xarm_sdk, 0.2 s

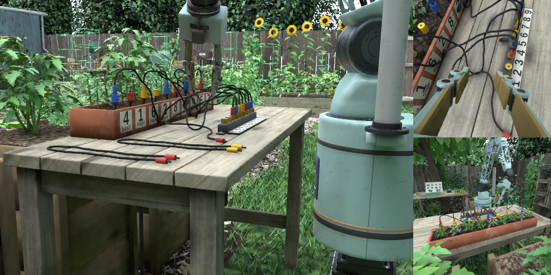R 498 -19 155, 19 -48 -85, -98 -15 -14, 58. Camera 20 1204 228, 35 -92 -18, -93 -36 1
arm.set_servo_cartesian([498.0, -18.5, 154.8, -170.8, -30.1, -86.1])
arm.set_gripper_position(280)

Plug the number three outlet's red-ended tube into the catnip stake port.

arm.set_servo_cartesian([525.4, -0.6, 153.8, -166.7, -24.0, -80.5])
